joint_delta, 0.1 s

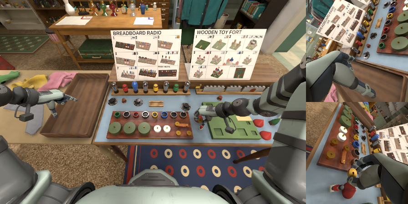R joints 137 13 -27 121 -47 -9 -78, 413 -244 857, 0 1 -100, 50 86 1, 18, tips 12 23 104, 21 54 106, 5 53 105, -9 36 47. L joints 150 11 -58 116 -62 -18 -54, 402 381 977, 0 0 -100, -86 50 0, 61, tips 12 11 103, 13 -89 104, 5 -36 62, -9 -34 55. Torso joints 671. Base. Camera 126 -6 1397, 59 1 -80, 2 -100 -1

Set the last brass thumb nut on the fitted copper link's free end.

R501499500502500501500485t501512497i498491497m500496498r500500500 L500501499500500500499501t500500500i500499500m500500500r500500500 B500530500
